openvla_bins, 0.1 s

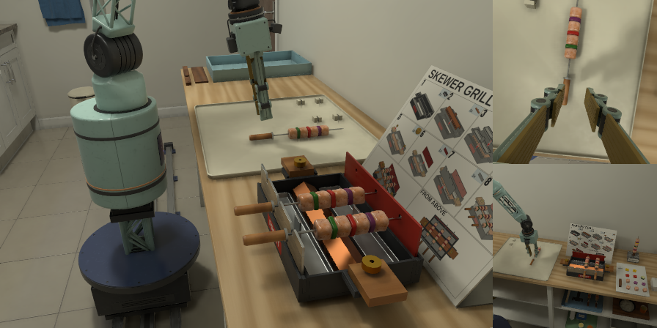R 47 -155 1115, 19 87 45, 17 42 -89, 40. Base. Camera 482, -3 -89 -45

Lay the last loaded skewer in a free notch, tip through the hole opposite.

128 133 134 128 128 128 58 128 128 128
